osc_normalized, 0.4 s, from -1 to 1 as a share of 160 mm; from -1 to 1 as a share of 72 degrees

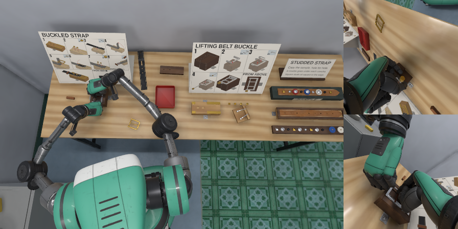R 601 136 65, -1 25 -97, -3 97 25, 0, tips 21 44 80, 17 50 125, 6 43 74, -10 40 66, -22 39 60. L 555 159 49, 67 26 -70, 16 87 47, 15, tips 15 -26 125, 16 -68 125, 6 -43 74, -10 -40 66, -21 -39 60. Base. Camera 121 -187 1149, 28 -5 -96, -17 -99 1

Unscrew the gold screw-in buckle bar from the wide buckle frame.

[0.000, 0.000, 0.000, 0.000, 0.000, 0.000, 1.00, 0.000, 0.000, 0.000, 0.000, 0.000, 0.000, 0.000, 0.000, 0.000, 0.000, 0.000, 0.000, 0.000, 0.000, 0.000, 0.011, -0.010, 0.000, 0.240, -0.045, 0.001, 0.69, 0.000, 0.000, 0.000, 0.000, 0.000, 0.000, 0.000, 0.000, 0.000, 0.000, 0.000, 0.000, 0.000, 0.000, 0.000, 0.000, 0.000, 0.000]
